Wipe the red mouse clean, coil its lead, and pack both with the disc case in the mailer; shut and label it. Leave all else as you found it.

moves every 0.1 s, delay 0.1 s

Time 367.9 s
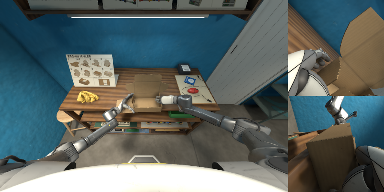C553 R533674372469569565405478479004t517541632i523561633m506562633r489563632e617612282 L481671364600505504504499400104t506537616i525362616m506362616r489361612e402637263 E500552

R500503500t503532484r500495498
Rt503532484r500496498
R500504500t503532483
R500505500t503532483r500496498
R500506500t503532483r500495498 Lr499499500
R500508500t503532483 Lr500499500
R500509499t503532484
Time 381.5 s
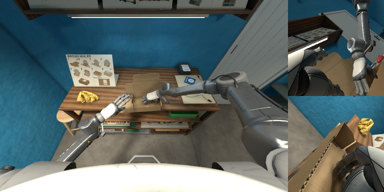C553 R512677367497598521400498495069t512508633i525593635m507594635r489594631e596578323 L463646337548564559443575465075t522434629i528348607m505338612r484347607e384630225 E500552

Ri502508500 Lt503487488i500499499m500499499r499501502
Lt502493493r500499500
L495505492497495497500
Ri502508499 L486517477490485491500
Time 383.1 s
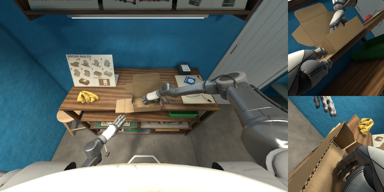C552 R512677368497598521400498495070t512508633i524594635m507594635r489594631e596578323 L451695316528585544456552427039t530395601i529345605m505335610r481343605e405635201 E500552

L502515530
L500502532500500501500
Ri502507500 L496491524499503501500m499501502
L493484513498507501500m499499500
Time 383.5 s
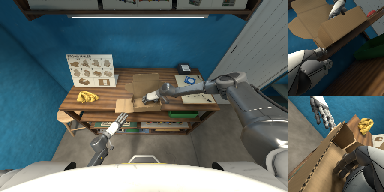C553 R512677367496598521400497495070t512508633i525595635m507594635r489594631e596578323 L453703328529584546457555428039t530395601i529345605m505335610r481343605e414641211 E500552

Ri502504500 L492481508498509502500e456489520
L492479508498510502500m500498497e455486524
Ri502503501 L493478512497512502500m500498498
L492477517496514503500m500498497
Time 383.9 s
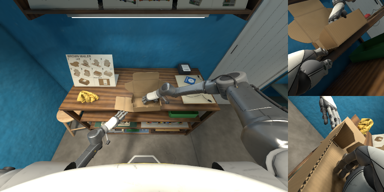C553 R512677367497598521400497495071t512508633i525597635m507594635r489594631e597578323 L450696333532586540447551432038t530395601i529347607m505336612r481343605e396637221 E500552

Ri502501501 L493475522495516505500i500496496
Ri502501500 L494473525493518506500i500496495
Ri502500500 L496472525493520508500i500497496m500500499
L499471524493521509500i500496494m500500499
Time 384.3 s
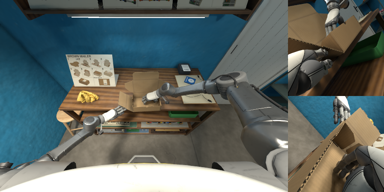C553 R512677367497598521400497495071t512508633i524596636m507594635r489594631e597578323 L448687341532591526429542443037t530395601i529347608m505336613r481343605e375623244 E500552

Ri502500500 L504472524493520510500m500500499
L507472523494519510500m500496495
Ri502499500 L507471521497518505500i501498498
L505469519500517498500i501498498
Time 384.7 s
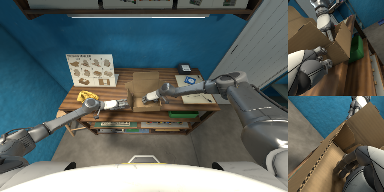C553 R512677367496598521400497495070t512508633i525596635m507594635r489594631e597578322 L448676350524597510410526464037t530395601i528345604m505340617r481343605e367606272 E500552

L503468517501517491500i501500500m500495494
Ri503498500 L501470515502516488500i500501502m500495493
Ri503497500 L500482509502510492500m500495493
L501494503501504497500m500495493
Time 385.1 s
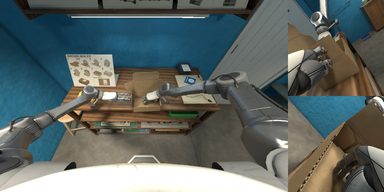C553 R512677367497598521400497495070t512508633i525596635m507594635r489594631e597578322 L449663357534594505407534487038t530395601i529344603m504338614r481343605e371604281 E500552

Ri502497501 Li500501501m501495492
Ri502496501 Lm501496492
Lm501496492
Lm500500497
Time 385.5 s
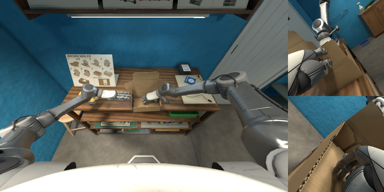C553 R512677367497598521400497495070t512508633i525595635m507594635r489594631e597578322 L449661358537593504408537491040t530395601i529345605m505334611r481343605e372604282 E500552

Ri502495501 L502499499m500499496
hold
L502499499m500499498
Ri502495501 Lm500499500
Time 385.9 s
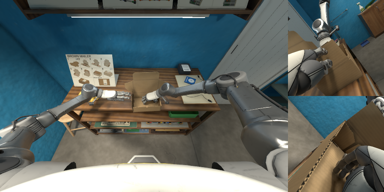C553 R512677367497598521400497495070t512508633i525595635m507594635r489594631e597578322 L449661358537593504408537490040t530395601i529345605m505334606r481343605e372604282 E500552

hold
Ri502495501 Lm500502505
Ri502494500 Lt499504504i500502503m500503506
Lt494526522i498512513m500508510r501503503
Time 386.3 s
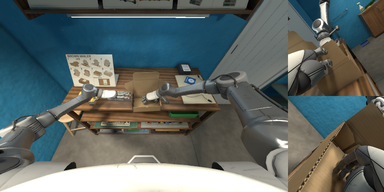C553 R512677367496598521400497495070t512508633i525595636m507594635r489594631e597578322 L450661358537593504408537490040t530395601i529345605m505334608r481343605e372604282 E500552

Lt487562535i497524521m501518515r503512511
Lt482596529i497532524m501542523r505524518
Lt485585513i497530518m501543518r506534520
Lt491554499r505528514
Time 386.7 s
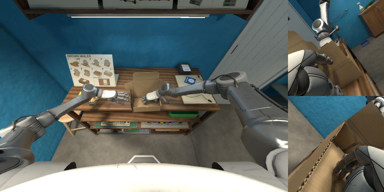C553 R512677367496598521400497496070t512508633i525594635m507594635r489594631e597578322 L450661358537593504408537490083t515469638i526373628m506365631r485361620e372605282 E500552

Ri502494501 Lt496527495i499510504m501514502r503518507
Lr501510503
Ri502493501 Lm500503500r500504501
L501499500t500499500i500503501m500502500r500502500
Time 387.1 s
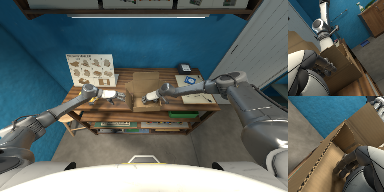C553 R512677367496598521400497496070t512508633i525594636m507594635r489594631e597578322 L450661358537593504408537490104t509509633i525388635m507388635r489387631e372604282 E500552

Ri502493500 L503495504499501501500t501496501i500505501m500504500r500504500
L506491509499503503500t500493501i500505501m500501500r500507500
L507488512500504504500t500482503i500511502m500504501r500507500
L507488511500503503500t501472502i500515502m500507501r500505500
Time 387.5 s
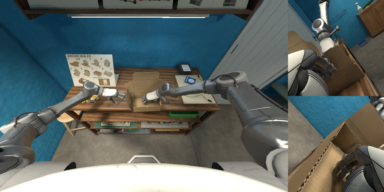C553 R512677367496598521400497496069t512508633i525594635m507594635r489594631e597578322 L451659360534594502406535493095t510504634i524393636m507391635r489392631e373603286 E500552

L508492508500502497500t501469500i499518502m500509500r500503500
L509498503501501490500t500471496i499516500m500509499r500502500
L510501500501500486500t499482496i499511499m500507499r500504500
Ri501492500 L510502499501500485500t498515498i501499497m500512499r500514500
